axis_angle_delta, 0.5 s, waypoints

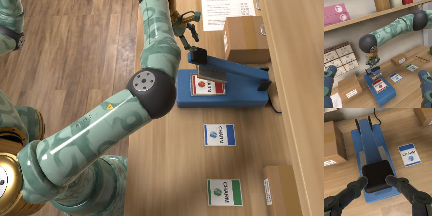R 525 -127 265, 31 -50 -81, -84 -54 1, 19, tips 0 -16 96, 0 13 97. L 365 145 428, 33 -94 -7, -90 -29 -31, 83, tips 0 50 96, 0 -49 97. Camera 187 -394 795, 25 34 -91, 72 -70 -6

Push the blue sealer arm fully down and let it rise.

right position: 0.2 -0.2 -5.6; rotation: 0.87 0.45 -0.22 2.9; gripper: 1.4; thumb: 0.0 0.3 0.1; index: 0.0 -0.1 0.0
left position: 0.0 0.0 0.0; rotation: 0.50 -0.86 0.12 0.1
